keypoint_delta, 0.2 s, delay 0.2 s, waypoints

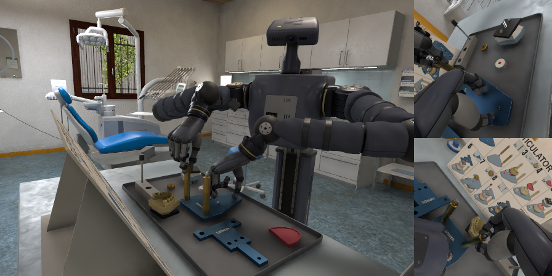R -44 216 658, 0 100 0, -57 0 -82, 2, tips 15 37 124, 17 63 126, 7 45 70, -10 42 62, -22 41 56. L 60 298 676, -1 100 0, 99 1 -17, 40, tips 15 -19 124, 24 -74 126, 6 -74 125, -9 -40 66, -22 -39 59. Camera 330, 1 20 98, 100 -3 0

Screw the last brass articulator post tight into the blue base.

R499500499504500507496500495t502494499i499503500m500500499r500500499l500500500 L500512500488499503517500498t501496500i500500500m500500501r500500500l500500500
